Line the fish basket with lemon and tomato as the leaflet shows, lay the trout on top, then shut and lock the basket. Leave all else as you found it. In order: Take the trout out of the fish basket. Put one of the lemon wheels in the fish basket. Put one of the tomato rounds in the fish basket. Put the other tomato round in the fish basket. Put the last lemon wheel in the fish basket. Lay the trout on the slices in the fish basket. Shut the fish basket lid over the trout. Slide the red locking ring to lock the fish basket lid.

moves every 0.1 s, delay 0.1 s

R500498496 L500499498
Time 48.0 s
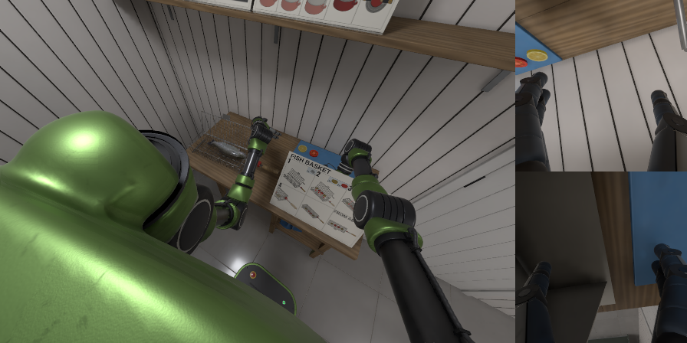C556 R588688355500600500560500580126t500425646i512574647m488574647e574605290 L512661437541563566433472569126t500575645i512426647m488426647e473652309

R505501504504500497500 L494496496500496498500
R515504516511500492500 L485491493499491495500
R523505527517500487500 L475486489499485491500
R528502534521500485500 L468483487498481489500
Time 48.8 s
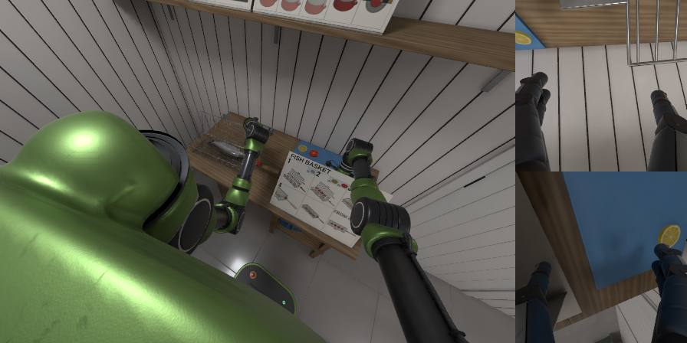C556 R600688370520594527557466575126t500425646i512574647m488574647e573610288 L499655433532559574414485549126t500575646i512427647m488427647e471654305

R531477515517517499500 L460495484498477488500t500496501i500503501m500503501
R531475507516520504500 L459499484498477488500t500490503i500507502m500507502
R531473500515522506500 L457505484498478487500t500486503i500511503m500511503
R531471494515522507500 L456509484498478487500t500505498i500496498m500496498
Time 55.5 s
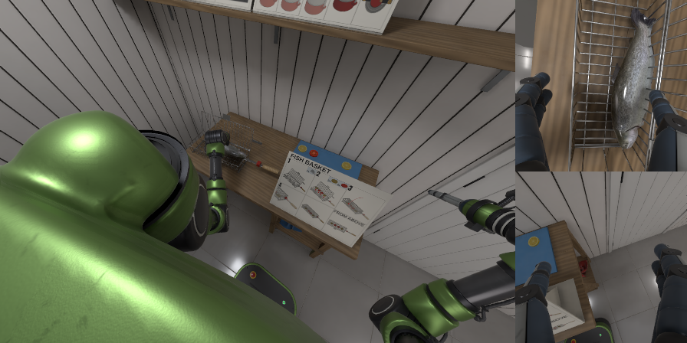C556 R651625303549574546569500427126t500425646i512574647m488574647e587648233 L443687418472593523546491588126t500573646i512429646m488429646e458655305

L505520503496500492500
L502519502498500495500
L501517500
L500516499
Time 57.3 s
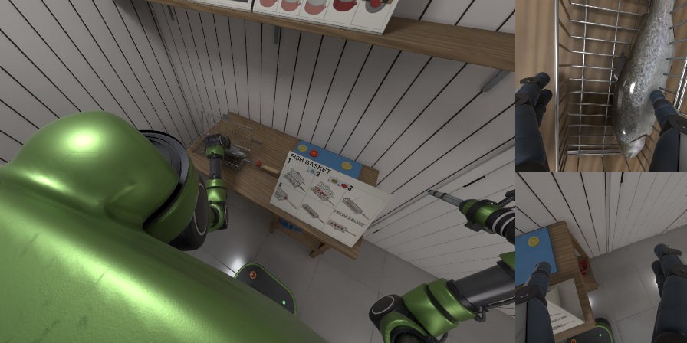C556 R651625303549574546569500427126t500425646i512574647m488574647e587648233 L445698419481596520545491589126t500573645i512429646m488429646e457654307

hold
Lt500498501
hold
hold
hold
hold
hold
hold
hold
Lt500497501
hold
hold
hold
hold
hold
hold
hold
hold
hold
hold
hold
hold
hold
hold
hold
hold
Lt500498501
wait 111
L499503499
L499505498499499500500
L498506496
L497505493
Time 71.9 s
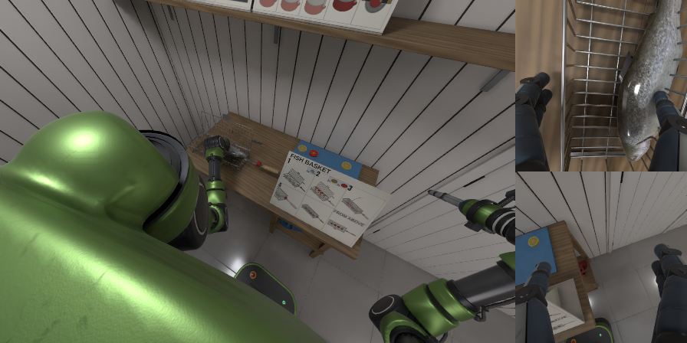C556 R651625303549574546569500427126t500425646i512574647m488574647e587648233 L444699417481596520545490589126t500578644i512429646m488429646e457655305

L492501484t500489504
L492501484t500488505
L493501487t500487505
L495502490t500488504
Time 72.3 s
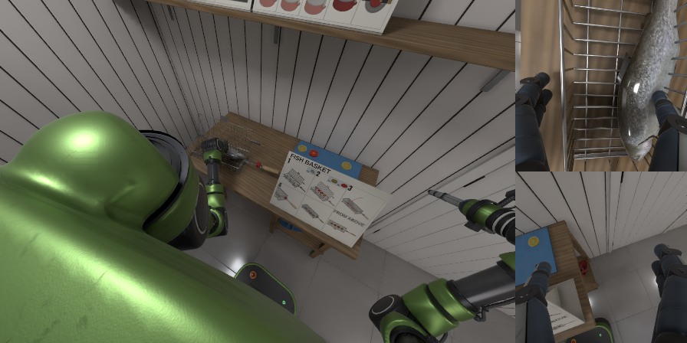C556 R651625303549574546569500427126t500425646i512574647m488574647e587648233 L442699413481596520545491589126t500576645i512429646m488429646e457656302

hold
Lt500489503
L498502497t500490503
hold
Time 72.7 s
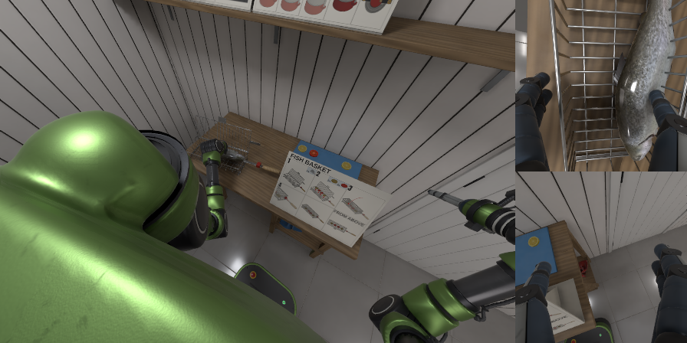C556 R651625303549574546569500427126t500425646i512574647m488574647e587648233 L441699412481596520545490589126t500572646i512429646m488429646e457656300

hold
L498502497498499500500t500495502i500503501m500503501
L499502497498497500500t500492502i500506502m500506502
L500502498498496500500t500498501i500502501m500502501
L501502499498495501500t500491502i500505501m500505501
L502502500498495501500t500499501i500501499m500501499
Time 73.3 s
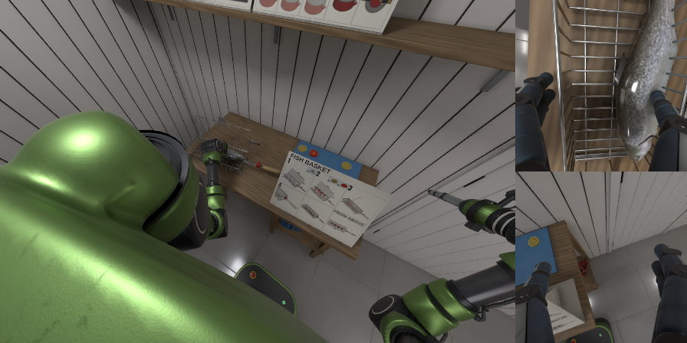C556 R651625303549574546569500427126t500425646i512574647m488574647e587648233 L441699412481596519542491590125t500574645i512432648m488432648e457656300

L503501501498495501500t500498501i500502499m500502499
L502501502498496500500i500502499m500502499
L502501503499497500500t500498501i500503500m500503500
L501501504i500504500m500504500
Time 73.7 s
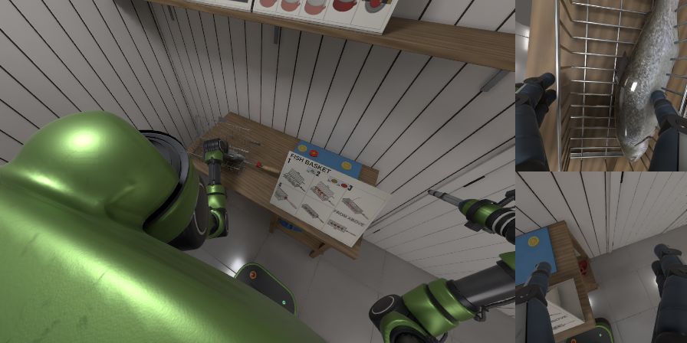C555 R651625303549574546569500427126t500425646i512574647m488574647e587648234 L442699412480596517538492592122t500574645i512435647m488435647e457656301

L501501504500500500500i500504500m500504500
L500501504i500504500m500504500
L500501503500502500500i500504500m500504500
L500500503500502500500i500504500m500504500
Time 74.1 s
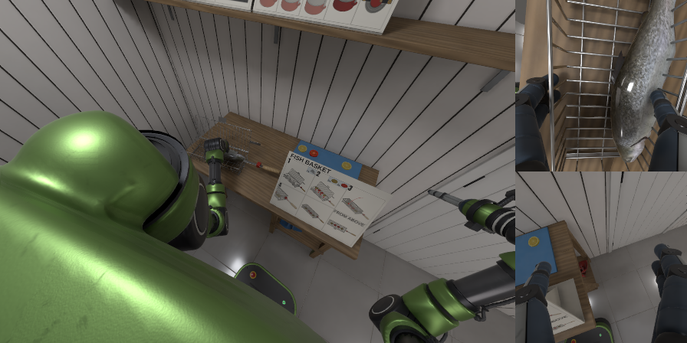C556 R651625303549574546569500427126t500425646i512574647m488574647e587648233 L443700413480596517538491592117t500574645i512440647m488440647e457656302

L500500503500503500500i500504500m500499500
L500500504500503500500t500495502i500502501m500503501
L500500505501503500500t500487504i500508501m500509501
L500500505501503500500t500480505i500514502m500516502
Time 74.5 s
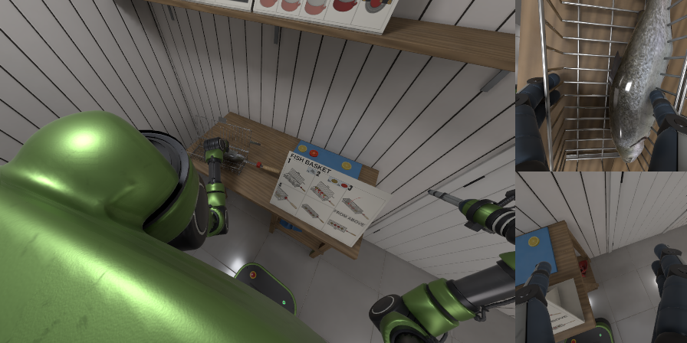C556 R651625303549574546569500427126t500425646i512574647m488574647e588648234 L443700415481596518541491591115t500572646i512441647m488439647e457656303

L500500505501503500500t500480504i500515501m500517501
L501500504501503500500i500514501
L500500504t500483503i500513501m500514501
Lt500483502i500513501m500514501
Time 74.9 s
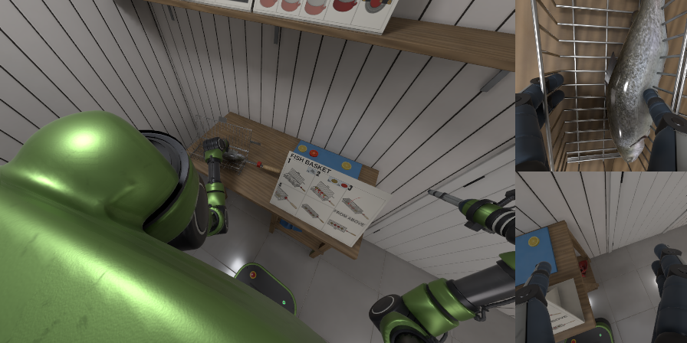C555 R651625303549574546569500427126t500425646i512574647m488574647e588648234 L443700416481596520544490589103t500565648i512446647m488445647e457655304

Lt500483502i500513501
L500500502i500513501m500514501
L500500499500500500500t500483501i500514500m500514500
Lt500483501m500514500
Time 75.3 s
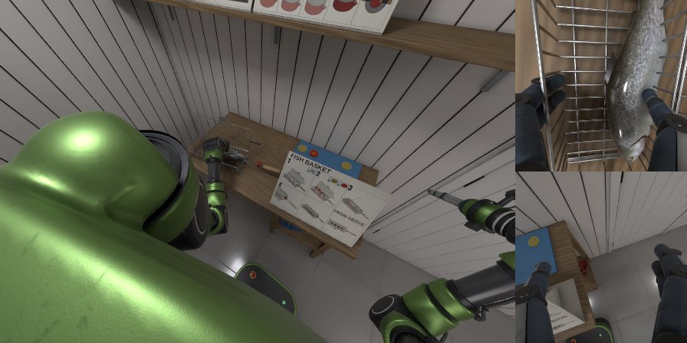C555 R651625303549574546569500427126t500425646i512574647m488574647e588648234 L443700416481596521545489589100t500563647i512447647m488446647e457655304

Lt500482501i500514500m500514500
L500500500t500481501i500514500m500515500
Lt500480501i500514501m500515500
Lt500480501i500514501m500515500
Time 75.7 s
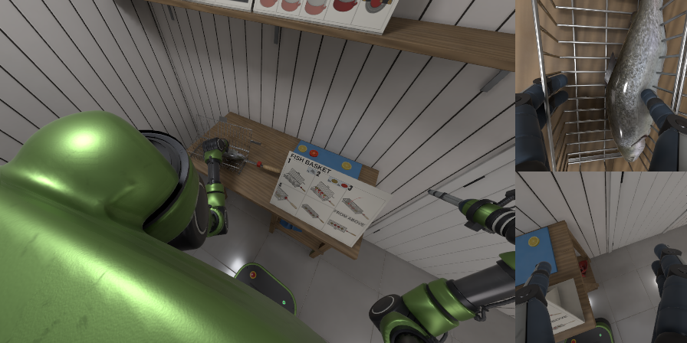C556 R651625303549574546569500427126t500425646i512574647m488574647e588648234 L443699416482596522545488589093t500561646i512451646m488450646e457656303

Lt500480501i500515501m500515500
Lt500480501i500515500m500515500
Li500515500
Lt500480500m500515499
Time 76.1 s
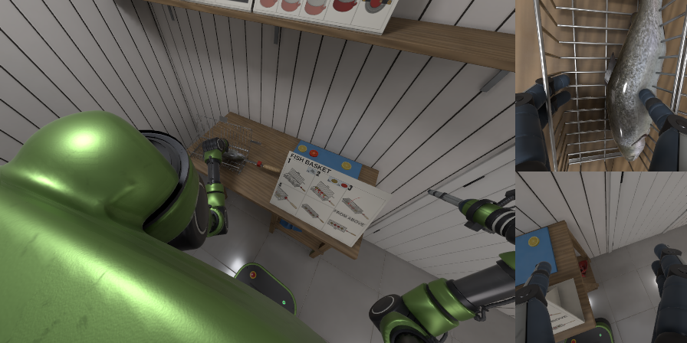C555 R651625303549574546569500427126t500425646i512574647m488574647e588648234 L443699416482596523545488588088t500558646i512454646m488453646e457656303

Lt500480500i500515500
Lt500480500m500515500
Lt500480500i500516500m500515500
Lt500480500
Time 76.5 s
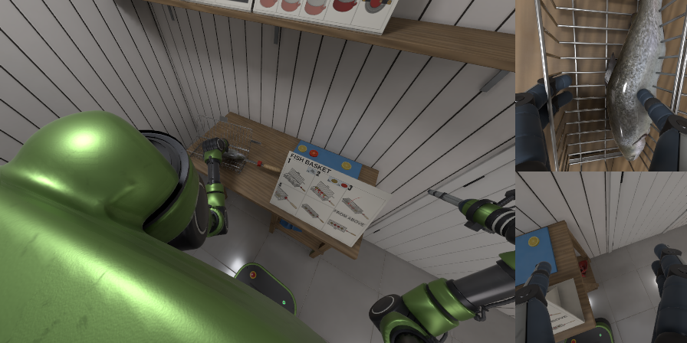C555 R651625303549574546569500427126t500425646i512574647m488574647e588648234 L443699417482596523545487588083t500556646i512456646m488456646e457656303

Lt500479499i500515499m500515499
Li500515499m500515499
Li500515499m500515499
hold
Lt500492501i500494502m500494501
Lt500490501i500493502m500493501
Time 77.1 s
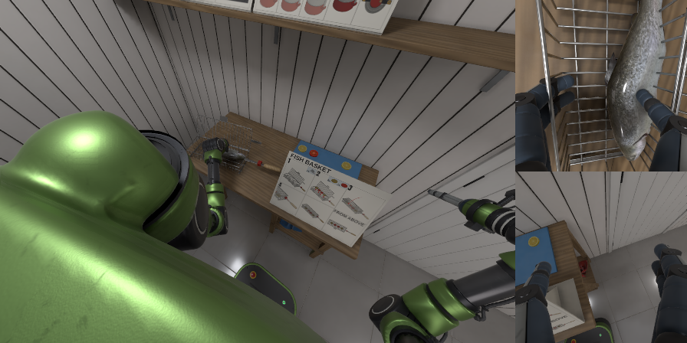C555 R651625303549574546569500427126t500425646i512574647m488574647e588648234 L443699417482596523545487588079t500554645i512459645m488459646e457656303

Lt500488501i500493502m500493501
Lt500486500
Lt500485500i500501500
Lt500484500i500503500m500503500
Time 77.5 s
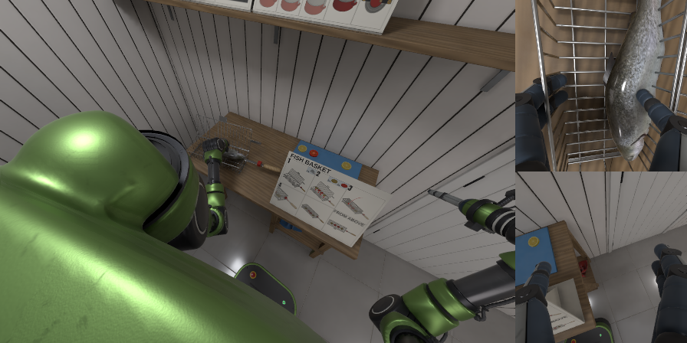C556 R651625303549574546569500427126t500425646i512574647m488574647e587648234 L443699417482596523544487589088t500554645i512449647m488449647e457656303

Lt500484501i500504501m500504500
Lt500483500i500505501m500505500
Lt500482500i500506501m500506500
Lt500481500i500507501m500507500
Lt500480500i500508501m500507500
Li500509501m500508500
Lt500479500i500510501m500508500
Lt500478500m500508500
Li500511500m500508500
Lt500481500i500508501m500505501
L499501499t500481500
L500501500497499502500
L500500501t500483501i500505502m500502501
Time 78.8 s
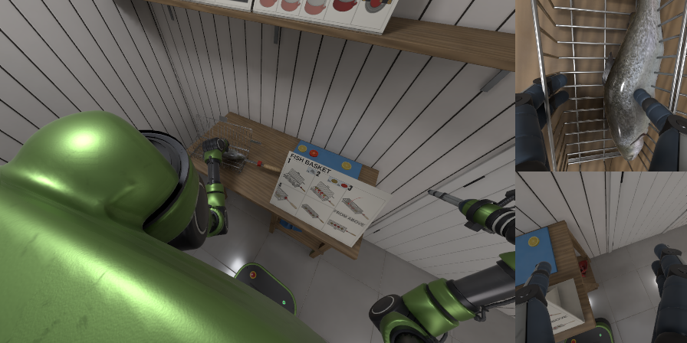C556 R651625303549574546569500427126t500425646i512574647m488574647e587648234 L443699417482596523545487589084t500551645i512450646m488450646e457656303

L500501501t500482500i500506501m500504500
L500501501496499502500t500487502i500502502m500499501
L500502502t500485501i500505502m500502501
Lt500491502i500499502m500496501
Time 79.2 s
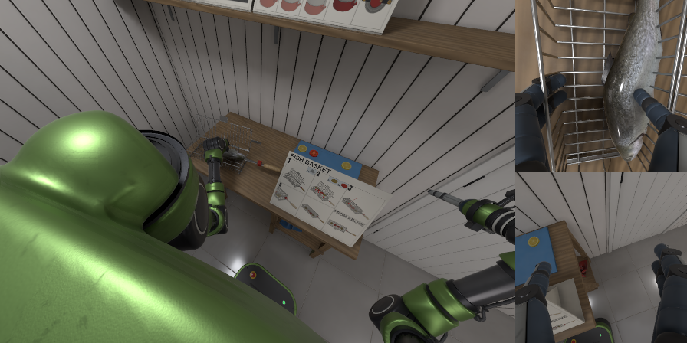C555 R651625303549574546569500427126t500425646i512574647m488574647e587648234 L443699417481596522544488589087t500552646i512448647m488447647e457655304

L500502500496498501500t500490501i500502502m500501501
Lt500497501i500495501m500495500
L499501499497498501500t500495501i500498501m500499500
L499501497497498501500t500502502i500492501m500493500
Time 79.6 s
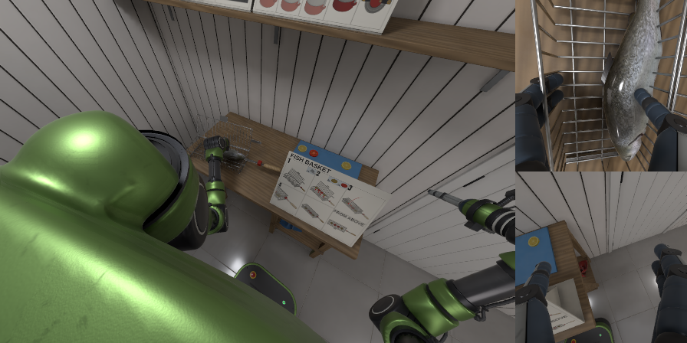C555 R651625303549574546569500427126t500425646i512574647m488574647e587648234 L444698418481596521543489590094t500553647i512443647m488442647e457655305

L499499496t500501501i500498500m500497500
L498498495497498502500t500506501i500494500m500492500
L498496495498498501500t500507500i500496500
L498497496498498501500t500507499m500498499
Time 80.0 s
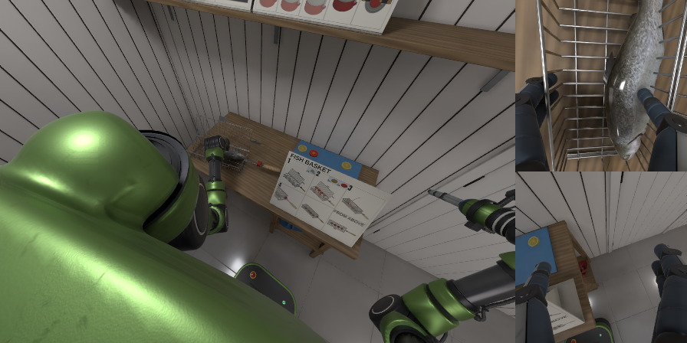C556 R651625303549574546569500427126t500425646i512574647m488574647e587648234 L443698417480596519542491590106t500559648i512436647m488435647e457655305

Lt500506499i500500499
L499498498t500504499m500502500
Lt500503499
Lt500502499i500501500
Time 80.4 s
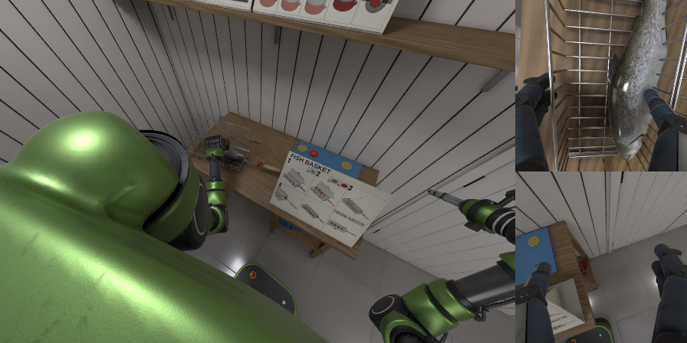C556 R651625303549574546569500427126t500425646i512574647m488574647e588648233 L443697416479596517541492591114t500566647i512435647m488435646e457655304

Lt500501499
Lt500501499i500501500
L499494499500499499500t500496500i500503500m500504500
L498485498t500497501m500502501
L497476497500498498500t500493502i500506501m500506501
L498471495498498498500t500496500i500505500m500504500
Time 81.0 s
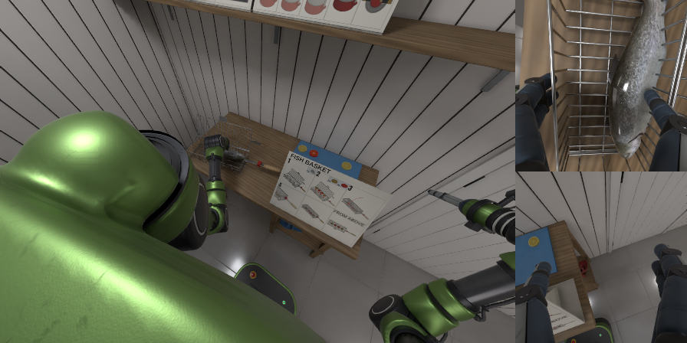C556 R651625303549574546569500427126t500425646i512574647m488574647e587648233 L443696415480596517540492591110t500565646i512438647m488437647e457655304

L499471496497497497500i500505500m500503499
L501475499496497497500t500498499i500504500m500502499
L501481502t500497499i500504499m500503499
L502488504497498498500t500496500i500504500m500505500
